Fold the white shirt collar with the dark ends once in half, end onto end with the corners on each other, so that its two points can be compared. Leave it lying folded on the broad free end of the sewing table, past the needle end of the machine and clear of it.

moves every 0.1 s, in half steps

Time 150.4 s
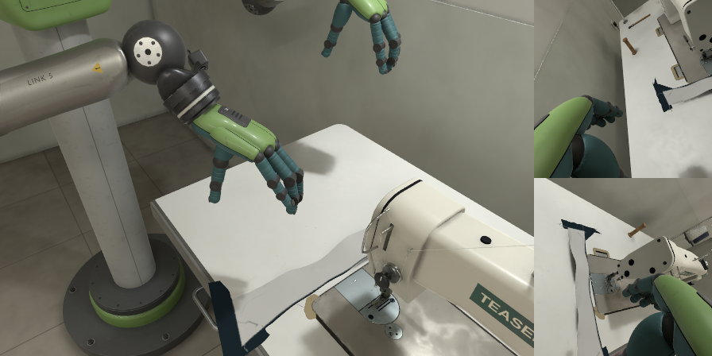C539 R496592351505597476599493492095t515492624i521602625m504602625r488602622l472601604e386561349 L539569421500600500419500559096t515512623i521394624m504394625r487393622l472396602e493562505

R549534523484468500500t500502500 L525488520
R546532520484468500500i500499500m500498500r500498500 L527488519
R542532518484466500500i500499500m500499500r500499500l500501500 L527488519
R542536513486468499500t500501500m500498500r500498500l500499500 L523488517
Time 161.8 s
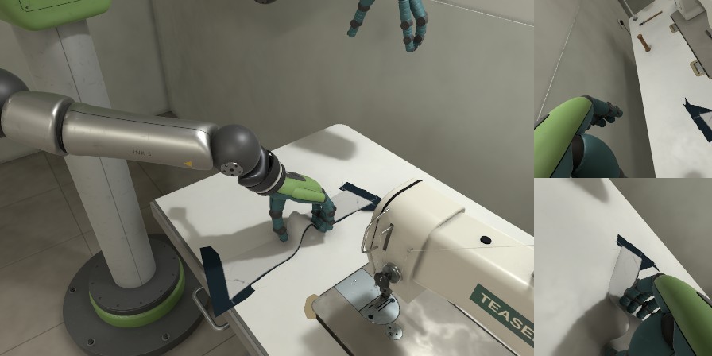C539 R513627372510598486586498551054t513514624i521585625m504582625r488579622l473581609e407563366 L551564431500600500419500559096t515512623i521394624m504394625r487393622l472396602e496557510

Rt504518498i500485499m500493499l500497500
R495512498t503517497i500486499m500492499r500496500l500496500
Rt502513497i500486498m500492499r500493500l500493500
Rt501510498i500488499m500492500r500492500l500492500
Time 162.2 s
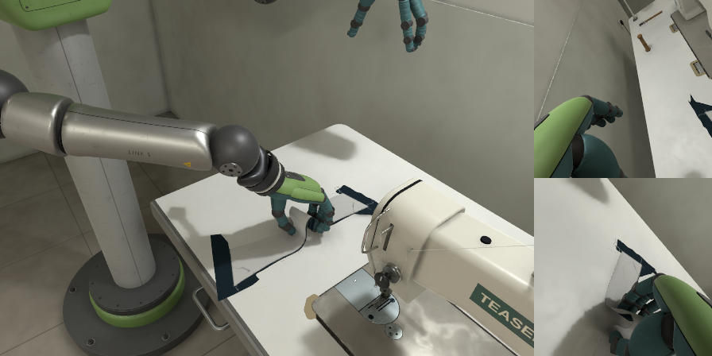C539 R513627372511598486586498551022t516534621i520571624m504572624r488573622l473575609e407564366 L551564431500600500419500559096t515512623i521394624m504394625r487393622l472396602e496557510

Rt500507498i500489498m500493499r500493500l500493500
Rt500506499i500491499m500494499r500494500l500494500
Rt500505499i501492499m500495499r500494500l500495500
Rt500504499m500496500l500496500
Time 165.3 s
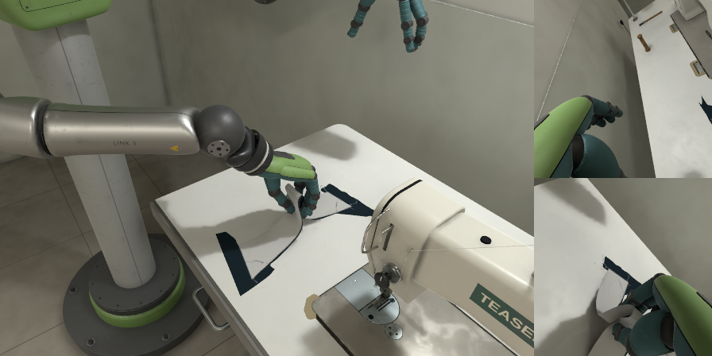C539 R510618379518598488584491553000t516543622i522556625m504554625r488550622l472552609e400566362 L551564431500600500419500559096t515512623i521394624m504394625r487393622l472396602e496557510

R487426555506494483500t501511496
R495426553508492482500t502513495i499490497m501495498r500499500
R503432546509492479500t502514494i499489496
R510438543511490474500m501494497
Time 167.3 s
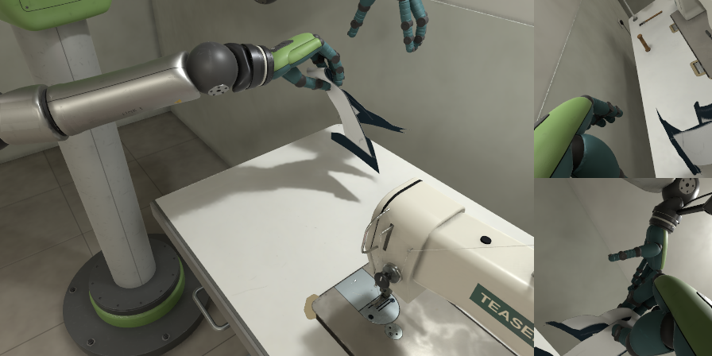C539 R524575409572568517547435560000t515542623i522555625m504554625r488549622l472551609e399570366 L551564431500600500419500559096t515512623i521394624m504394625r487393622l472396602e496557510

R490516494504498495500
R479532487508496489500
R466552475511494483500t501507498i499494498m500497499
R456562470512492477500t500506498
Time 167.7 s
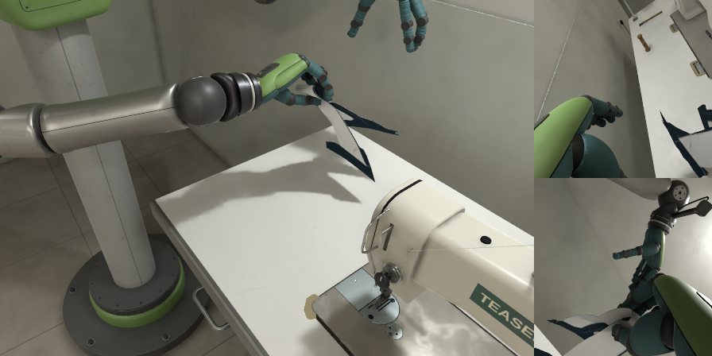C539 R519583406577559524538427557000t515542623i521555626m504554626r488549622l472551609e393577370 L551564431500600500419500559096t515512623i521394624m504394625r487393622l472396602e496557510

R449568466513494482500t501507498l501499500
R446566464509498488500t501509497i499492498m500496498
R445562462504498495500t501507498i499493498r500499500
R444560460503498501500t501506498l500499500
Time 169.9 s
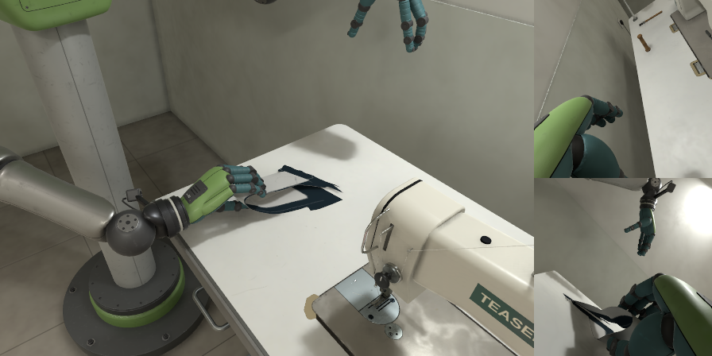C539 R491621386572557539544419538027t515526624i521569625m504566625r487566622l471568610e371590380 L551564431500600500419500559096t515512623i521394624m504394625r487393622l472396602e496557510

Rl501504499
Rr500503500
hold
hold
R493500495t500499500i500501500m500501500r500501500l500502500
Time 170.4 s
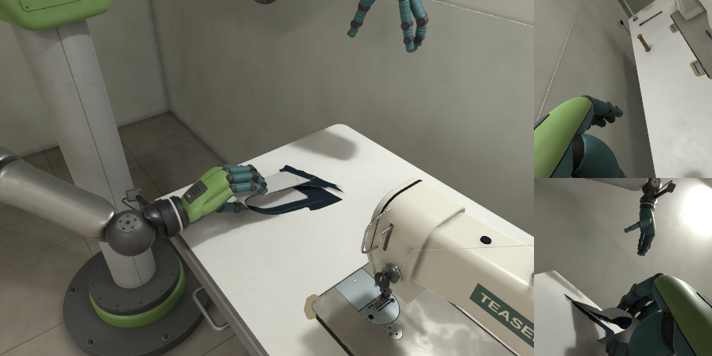C539 R490621386572557539544419538032t515523624i521570625m504570625r487571622l472572609e371590380 L551564431500600500419500559096t515512623i521394624m504394625r487393622l472396602e496557510

R477500488
R458498478t500496500i500503500m500504500r500504500l500504500
R441498468i500503500m500503500e445498480
R435492465t500495500i500505500m500504500r500504500l500504500
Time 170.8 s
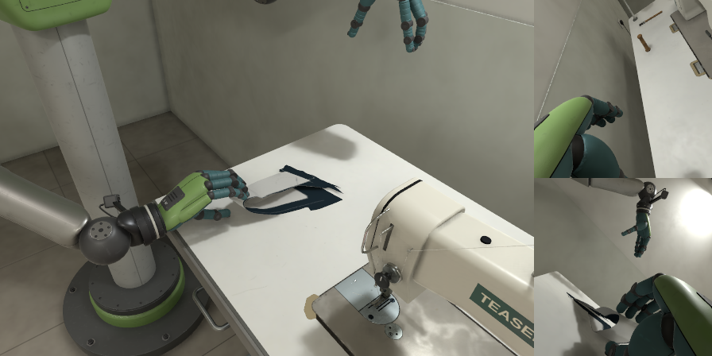C539 R480620381572558539544419538039t515520624i521574625m504574625r487575622l472576609e363590377 L551564431500600500419500559096t515512623i521394624m504394625r487393622l472396602e496557510

R439480468t500496500i500504500m500504500r500504500l500504500
R461458478t500496500i500504500m500504500r500504500l500504500
R490436494t500496500i500503500m500504500r500504500l500504500
R519436510t500496500i500503500m500503500r500503500l500503500
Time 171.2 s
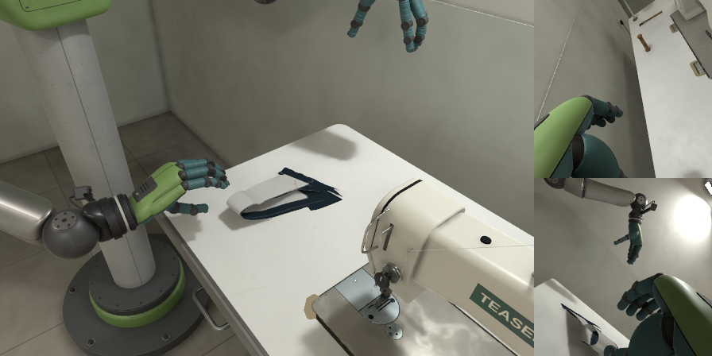C539 R474610377572558539544419538049t515515624i521578625m504579625r487579622l472581609e353588373 L551564431500600500419500559096t515512623i521394624m504394625r487393622l472396602e496557510

R543456524e526492485
R556480531
R555496529
R546502525500500500500
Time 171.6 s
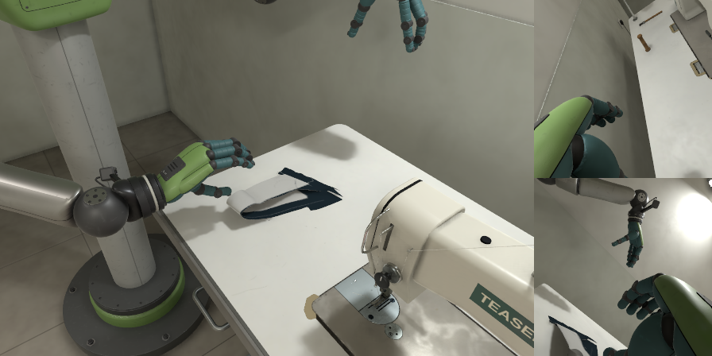C539 R484606383572557539544419538052t515513624i521580625m504580625r487580622l472582609e361588372 L551564431500600500419500559096t515512623i521394624m504394625r487393622l472396602e496557510

R533504518
R519502510
hold
hold
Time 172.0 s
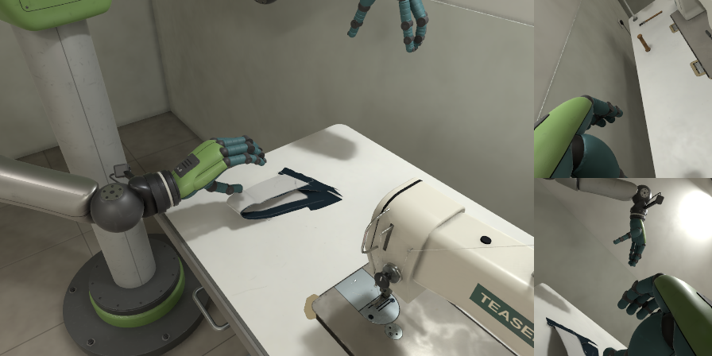C539 R489607386572558539544419538052t515513624i521580625m504580625r487580622l472582609e365588374 L551564431500600500419500559096t515512623i521394624m504394625r487393622l472396602e496557510

hold
hold
R502504499
R509516495
R518530492
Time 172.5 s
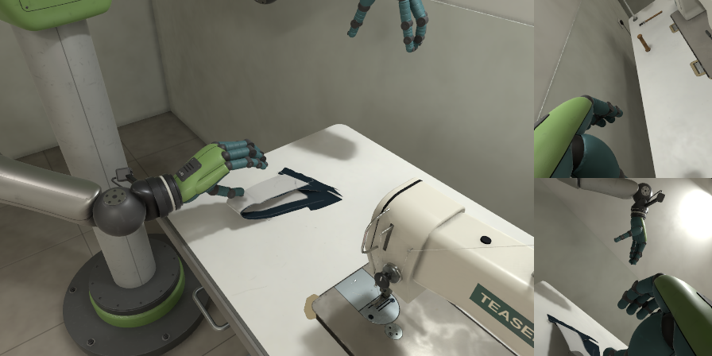C539 R490608385572558539544419539052t515513624i521580625m504580625r487580622l472582609e366588374 L551564431500600500419500559096t515512623i521394624m504394625r487393622l472396602e496557510

R517544493
R508554498
R500548500
R500536500
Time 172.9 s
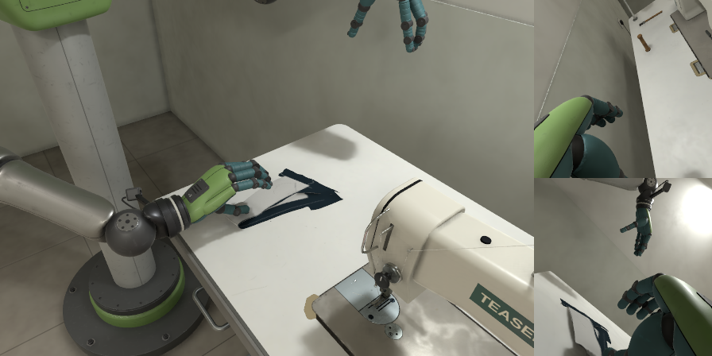C539 R492619384572557539544419538052t515513624i521580625m504580625r487580622l472582609e372589378 L551564431500600500419500559096t515512623i521394624m504394625r487393622l472396602e496557510

R500522500
R500512500
R500504500
hold
hold
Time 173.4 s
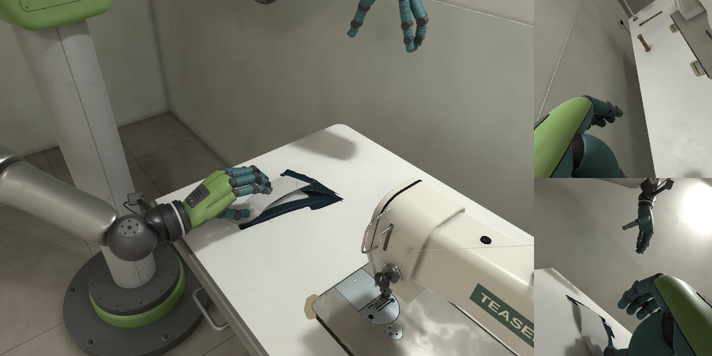C539 R492621384572558539544419538050t515515624i521580625m504580625r487580622l472582609e373589379 L551564431500600500419500559096t515512623i521394624m504394625r487393622l472396602e496557510

R500484500t501497500i500501500m500501500r500501500l500501500
R500462500t501496500i500502500m500502500r500502500l500502500
R496440497t500496500
R491426496t500498500i500502500m500502500r500502500l500502500
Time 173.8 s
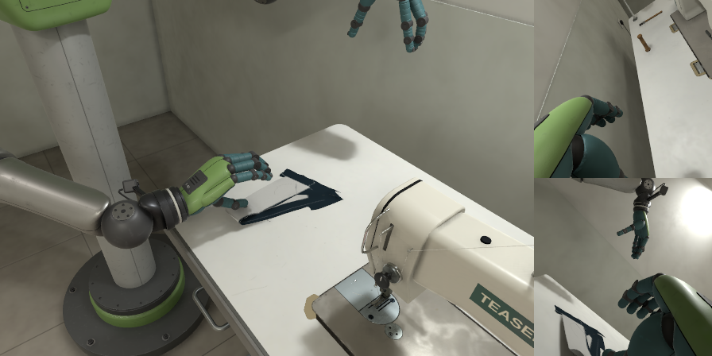C539 R491612384572558539544419539056t515511624i521581625m504582625r487582622l472584609e370589377 L551564431500600500419500559096t515512623i521394624m504394625r487393622l472396602e496557510

R478422489t500496500i500505500m500504500r500505500l501502501e459488463
R467426482t500498500i500503500m500503500r500503500l500502500
R464440481t500495500i500505500m500505500r500505500l500504500
R471452484t500498500i500502500m500502500r500502500
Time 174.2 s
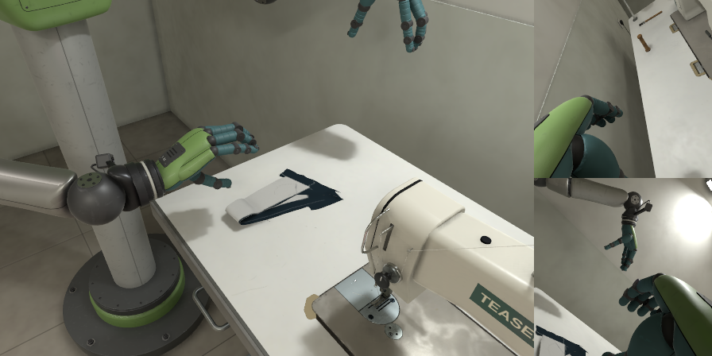C539 R485598381572558539545419539062t515508624i521585626m504585625r487586622l472587609e361586369 L551564431500600500419500559096t515512623i521394624m504394625r487393622l472396602e496557510

R477464488t500496500i500504500m500504500r500504500l500503499
R483476491l500502499
R493488495
Rl500503499
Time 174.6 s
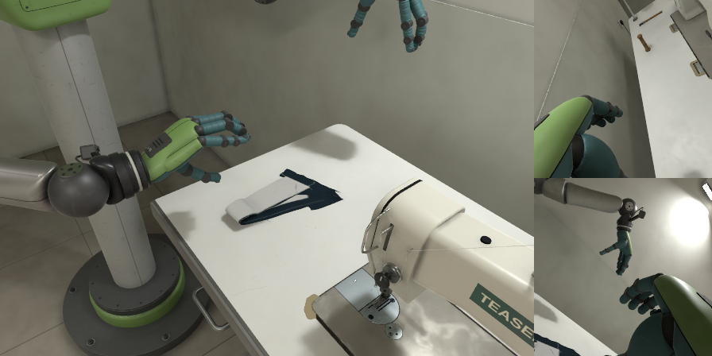C539 R482592379572558539544419538070t515505624i521589626m504589625r487590622l473588609e357585367 L551564431500600500419500559096t515512623i521394624m504394625r487393622l472396602e496557510

hold
hold
hold
hold
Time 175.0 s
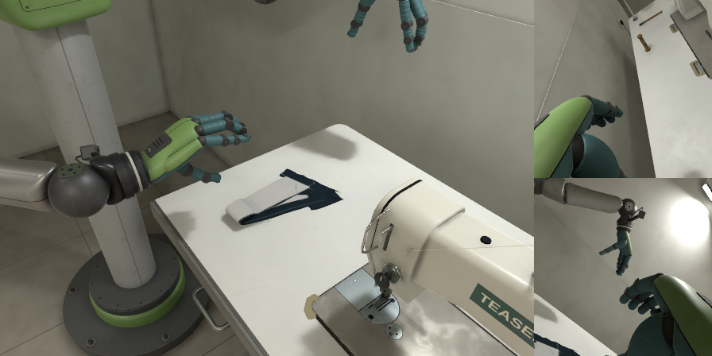C539 R482593379572558539544419538070t515504624i521589626m504589625r487590622l473590609e357585367 L551564431500600500419500559096t515512623i521394624m504394625r487393622l472396602e496557510

hold
hold
hold
hold
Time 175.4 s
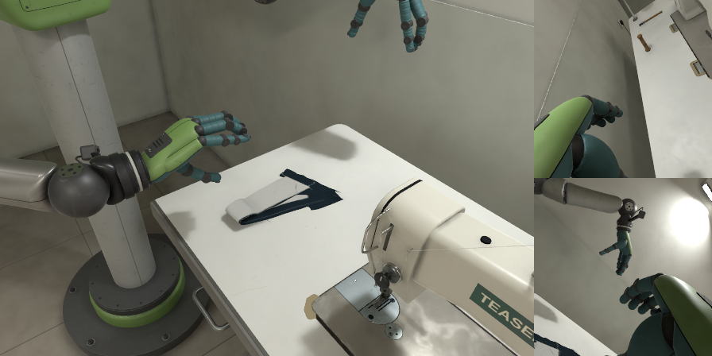C539 R482593379572558539544419538070t515504624i521589626m504589625r487590622l473590609e357585367 L551564431500600500419500559096t515512623i521394624m504394625r487393622l472396602e496557510

done
